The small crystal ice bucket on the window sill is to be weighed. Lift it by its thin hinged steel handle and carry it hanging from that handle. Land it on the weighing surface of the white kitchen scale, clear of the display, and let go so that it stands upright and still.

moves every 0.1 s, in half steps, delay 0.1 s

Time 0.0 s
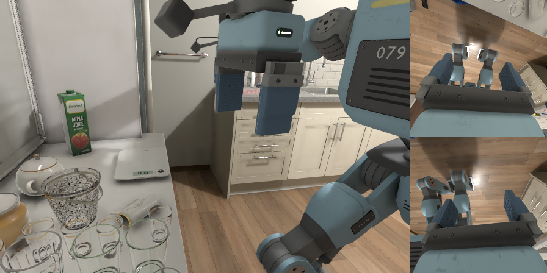C520 R518527424500600500464500593094e543506518 L514524316500600500464500593094e563489230

hold
R494502493498504500500
R486506482494508501496
R473512467491516504500e475530478
R462518453487524505494e468536472
R456520444483528506500e466546464
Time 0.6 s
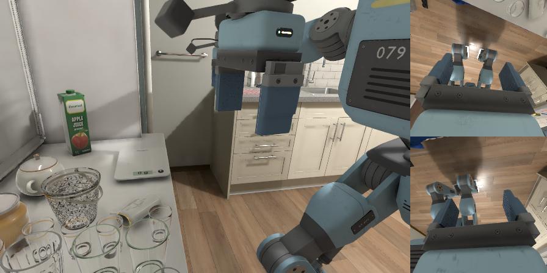C520 R512530417497600493476506597088e538512513 L514523316500600500464500593094e563489230

R453520440481530506497
R451520438481532508500
R449520439483532507497
R451520438481532506500
R451520440481532506497
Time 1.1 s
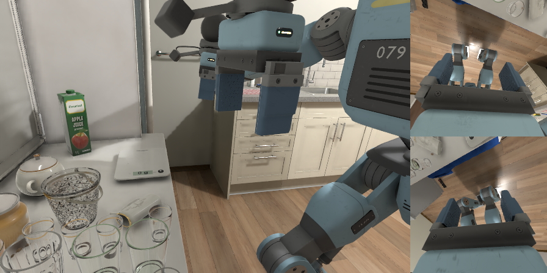C520 R498536400487597478505523597082e529527500 L514524316500600500464500593094e563489230

R451520440481530508500
R449520441481530508500
R449520441481532508500
R449520441481532508495
R449520441481530508500
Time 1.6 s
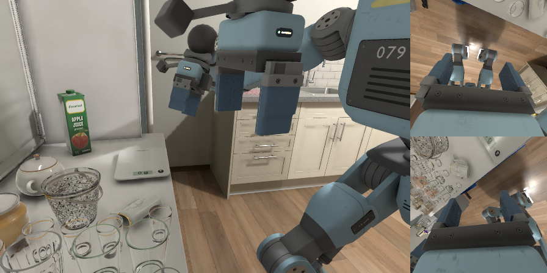C520 R484541384473591468531540586074e523539487 L514524316500600500464500593094e563489230

R449520441481530508497e490546443
R449520441481532506500
R450520443481532506497
R450520443481532508500
R450520443483532507500
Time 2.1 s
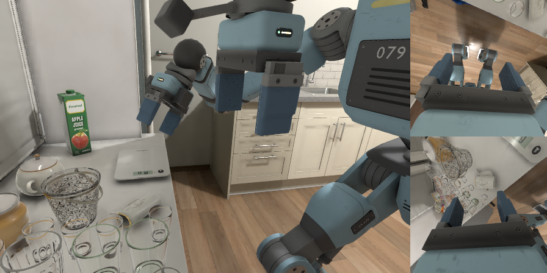C520 R470547367457582463551556565068e521551470 L514524316500600500464500593094e563489230

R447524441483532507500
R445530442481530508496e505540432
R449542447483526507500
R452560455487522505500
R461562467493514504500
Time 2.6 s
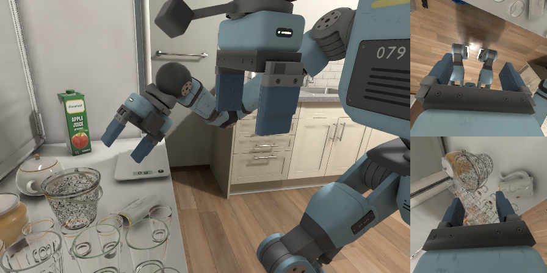C520 R456558352443574464562567541064e521560453 L514524316500600500464500593094e563489230

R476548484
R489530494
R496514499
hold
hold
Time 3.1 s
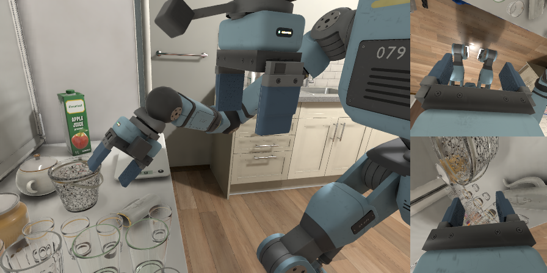C520 R453565349442573464562568539064e523562451 L514524316500600500464500593094e563489230

hold
hold
R496500513500502500500
R491498526500504500500
R486498542500508500500
R484498550500510500500e510498529
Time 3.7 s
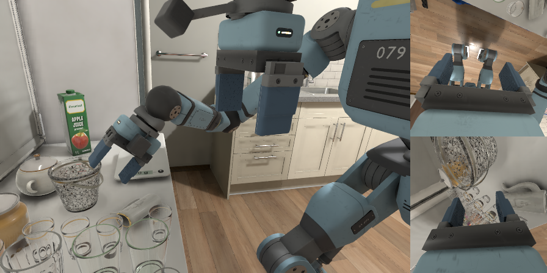C520 R451565355440573467563568536064e523561454 L514524316500600500464500593094e563489230

R486496544500508500500e509500525
R489496529
R495500515500502500500
R497500507
hold
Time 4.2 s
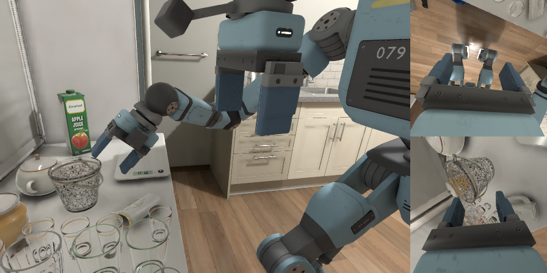C520 R448564362439573469565568534064e524561459 L514524316500600500464500593094e563489230

hold
R500500500
hold
R500502500500502500500
R494508499500506500500
R485516497500510500500
R476526495500514500500
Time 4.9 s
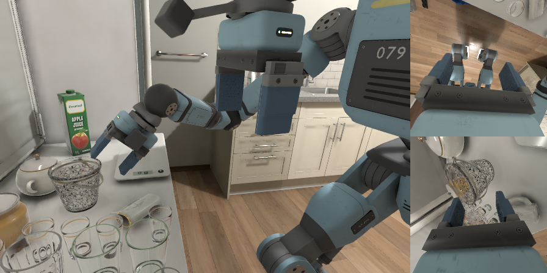C520 R447566362438573471566568531064e524562457 L514524316500600500464500593094e563489230

R473532495500518500500
R472528493500516500500e490498480
R472522493500510500500e480482492
R472516493e482484493
R476510495500502500500
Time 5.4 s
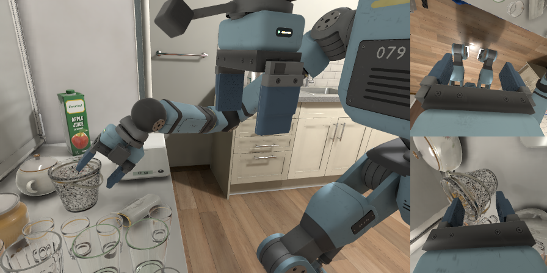C520 R439573360435573479569568523064e521560452 L514523316500600500464500593094e563489230

R489498496
R500486500
R509478502
R513472504
R511464504
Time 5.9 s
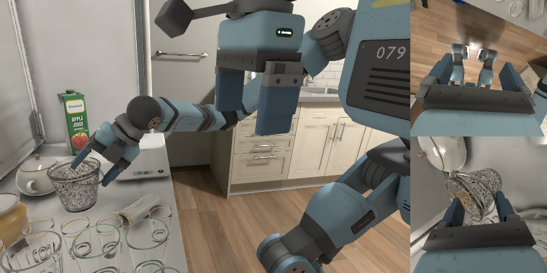C520 R439569360435573479570568523064e520559452 L514524316500600500464500593094e563489230

R507458505
R502452502
R498454498e478474502
R497470496e479472508
R496486499500500498482e485478507
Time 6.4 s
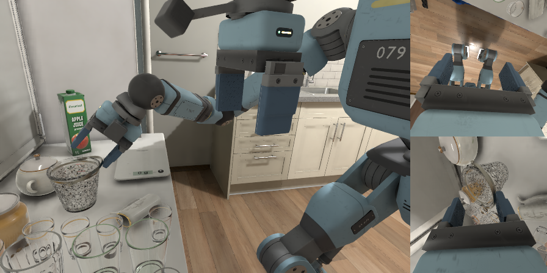C520 R439558360435573479570568522064e516553454 L514523316500600500464500593094e563489230

R494500499502500491500e485484495
R489504496507500482464
R489506496509500476500
R491502498509500472482
R496500499508500470500
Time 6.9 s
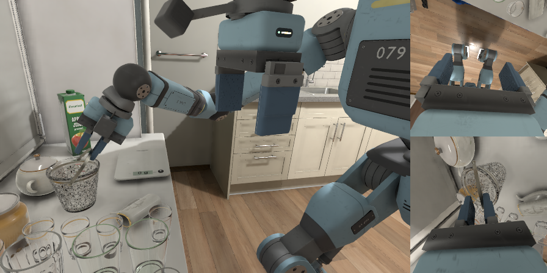C520 R437558360449585484580553526004e511548449 L514524316500600500464500593094e563489230

R496498499510500469500
R493496497510500469500
R493496495509500472500
R494498499505500483500
hold
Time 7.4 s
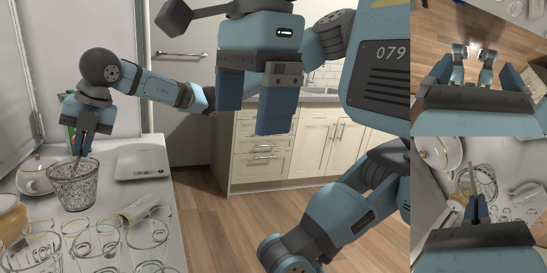C520 R435557359472596491591529529004e505543440 L514524316500600500464500593094e563489230

R500498500
R500498500500500502495
R500500500
R500500500500500500500
hold
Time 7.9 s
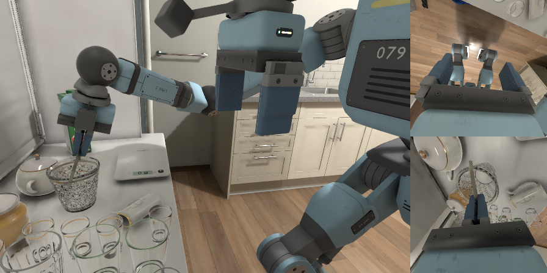C520 R435557359472596491591529530003e505543440 L514524316500600500464500593094e563489230

R500500500
R500494500
R500484500
R500468500
R500454500
R502454500e487472505
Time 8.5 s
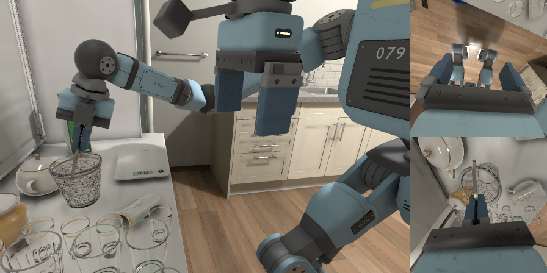C520 R435552359473596491591529530003e503540440 L514524316500600500464500593094e563489230

R502464500e486472509
R500480500e491482508
R500492500e498496502
hold
R502496500
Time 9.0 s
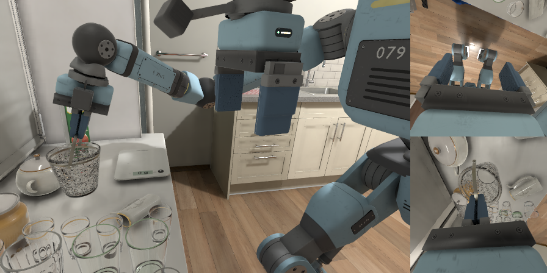C520 R435548359473596491591529530003e502536441 L514524316500600500464500593094e563489230

hold
hold
hold
R502494500
hold
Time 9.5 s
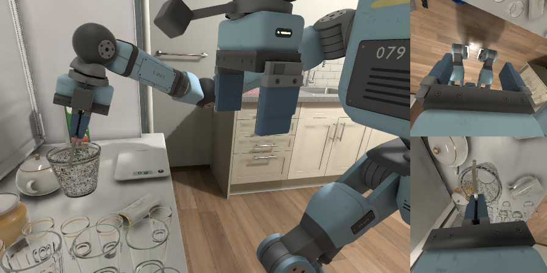C520 R435547359472596491591529530003e502536441 L514524316500600500464500593094e563489230

hold
hold
hold
hold
R506494511
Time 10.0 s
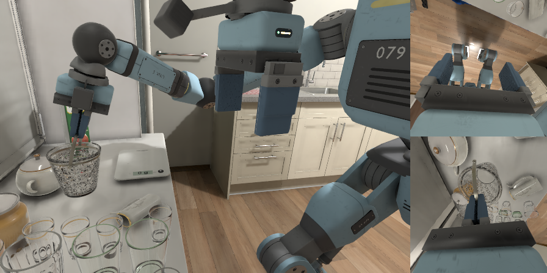C520 R436547359472596491591529530003e502536441 L514524316500600500464500593094e563489230

R511490526
R517488545
R524486560
R530488576
R534492587
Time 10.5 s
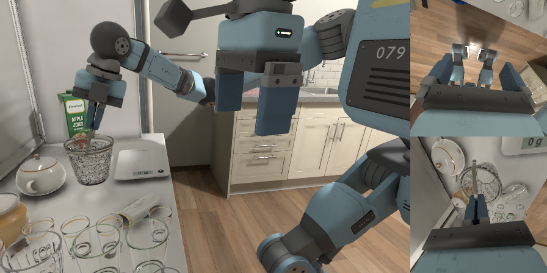C520 R441545373472596491591529530003e505537455 L514524316500600500464500593094e563489230

R537494593
R537496593e540504586
R537498591
R534500587
R530502578
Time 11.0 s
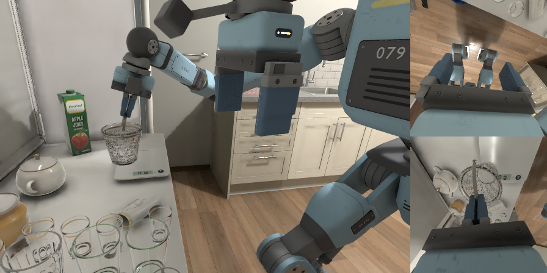C520 R451545398472596491591529530003e516537479 L514524316500600500464500593094e563489230

R528506568
R521516555
R517524544
R512524530
R507518517
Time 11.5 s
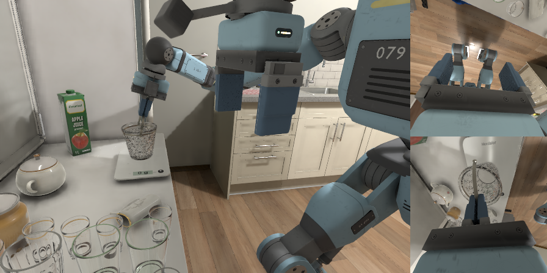C520 R456551412472596491591529529003e526534494 L514524316500600500464500593094e563489230

R503516505
R500512502
R500508502
R500508500
hold
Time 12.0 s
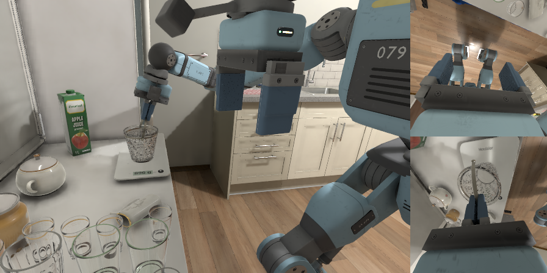C520 R457553413472595491591530529003e527534495 L514523316500600500464500593094e563489230

hold
hold
R500510500500500498522
hold
hold
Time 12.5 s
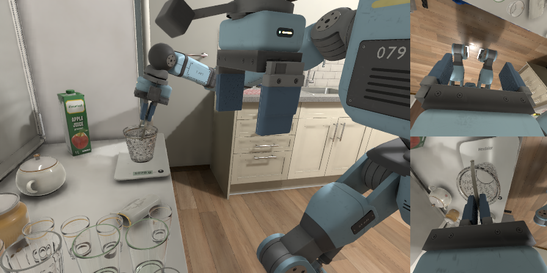C520 R457554413472596491591529529025e528535495 L514524316500600500464500593094e563489230

hold
R500500500500500500520
R500498500
R504494501
R511482504
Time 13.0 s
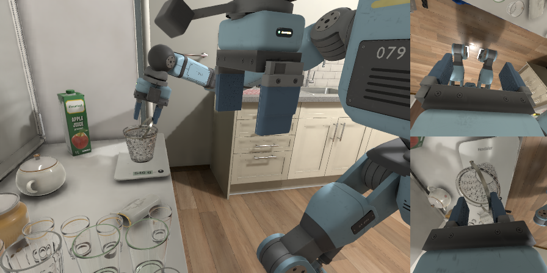C520 R457553413472596491591529529045e528534495 L514524316500600500464500593094e563489230

R518466507
R522444506e500486508
R524432507
R520440506
R513454504
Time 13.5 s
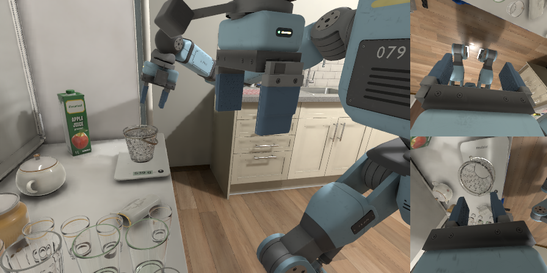C520 R463539415472596491591529529045e527530498 L514524316500600500464500593094e563489230

R506478501
hold
hold
hold
hold
hold
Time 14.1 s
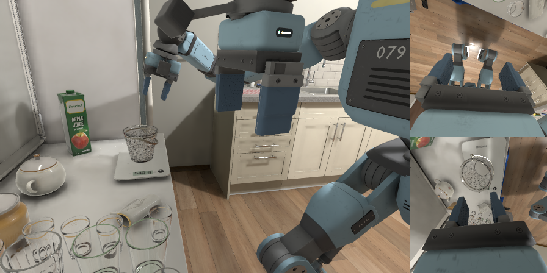C520 R464536415472596491591529529045e527529498 L514524316500600500464500593094e563489230

R498500500
hold
hold
hold
hold
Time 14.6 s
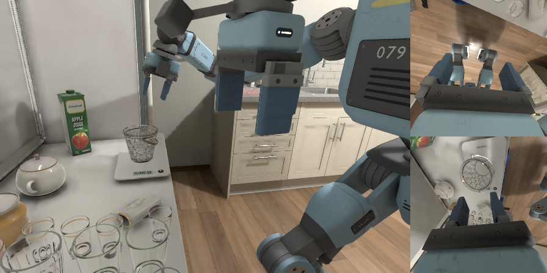C520 R463536415472596491591529529045e527529498 L514524316500600500464500593094e563489230

hold
hold
hold
hold
hold
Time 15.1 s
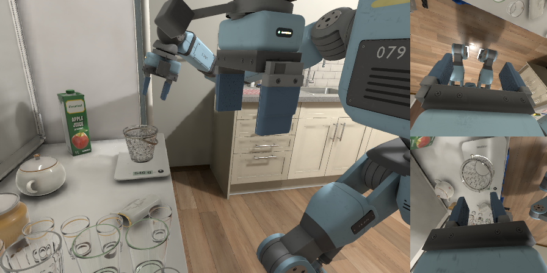C520 R463536415472596491591529529045e527529498 L514524316500600500464500593094e563489230

done
